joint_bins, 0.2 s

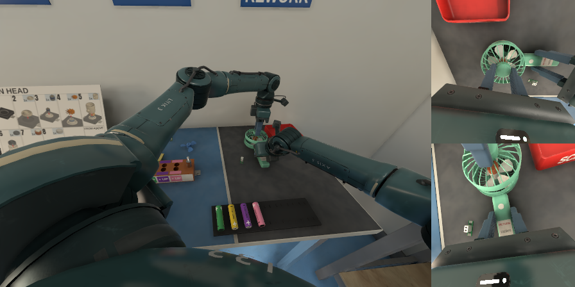R joints 86 -13 -104 56 -104 45 -149, 552 214 21, 40 43 -81, 73 -68 0, 33. L joints 100 27 -112 48 108 -84 -38, 617 283 80, -1 1 -100, -83 -56 0, 30. Torso joints 323. Base. Head 42 39. Camera 90 56 442, 57 52 -63, 67 -74 0

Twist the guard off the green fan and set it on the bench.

129 128 128 129 128 129 128 1 132 134 129 135 126 126 121 0 128 128 128 128 128 128
